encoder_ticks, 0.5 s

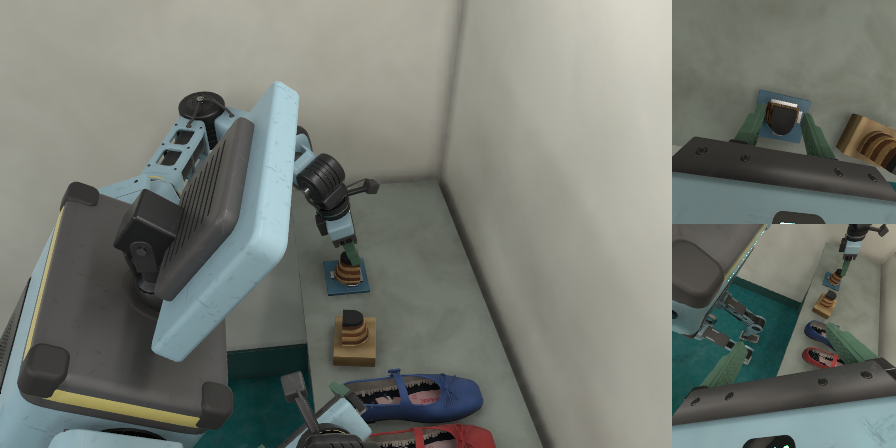R joints 94 55 -18 134 -49 88 -41, 309 -168 1060, -14 74 -66, 84 44 32, 110. L joints 138 75 -104 127 -101 77 -128, 472 343 862, 31 0 -95, -3 -100 -1, 50. Torso joints 313. Base. Camera 281 -626 1800, 12 74 -66, 99 -16 0
3113,2679,1846,3572,1487,3054,1581,110,3615,2898,869,3493,894,2924,588,50,313,0,0,2048

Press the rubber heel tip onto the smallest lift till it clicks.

3115,2678,1846,3571,1487,3054,1582,110,3739,2893,921,3487,1026,3040,570,85,312,0,0,2048
